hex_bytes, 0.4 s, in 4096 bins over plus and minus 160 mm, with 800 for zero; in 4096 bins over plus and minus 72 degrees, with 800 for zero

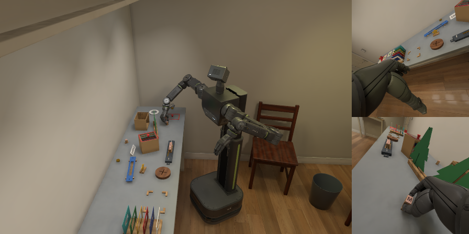R -106 1192 1941, 28 94 -20, -59 0 -80, 8, tips 13 24 104, 13 52 105, 6 37 58, -8 34 52, -17 34 47. L 270 951 1207, 0 100 0, 91 0 42, 81, tips 13 10 103, 18 -89 104, 3 -90 105, -11 -90 102, -24 -88 86. Base. Camera 2079, -1 50 86, 100 2 0

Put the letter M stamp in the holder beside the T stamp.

9A98B45447CB801895FFF7FB7E280C7FE81B80B8028017E08018007E07FC8037DE800800800800800800000800800800800800800800800800800800800800800800800800800
